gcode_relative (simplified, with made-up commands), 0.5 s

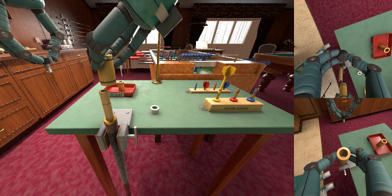R 399 37 199, 29 67 -68, 92 -39 0, 24, tips 0 -20 145, 12 20 146, -12 21 146. L 473 193 201, 1 -1 -100, 88 -48 1, 18, tips 0 19 144, 12 -17 145, -12 -15 145. Base. Head -8 30. Camera 196 -13 229, 86 -12 -49, -14 -99 0

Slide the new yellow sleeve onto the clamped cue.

T1 G91 G1 X-7.1 Y8.2 Z-2.3 A0.0 B-0.1 C1.1 S9.1
T2 G91 G1 X0.0 Y0.0 Z0.0 A0.0 B0.0 C0.0 S2.9
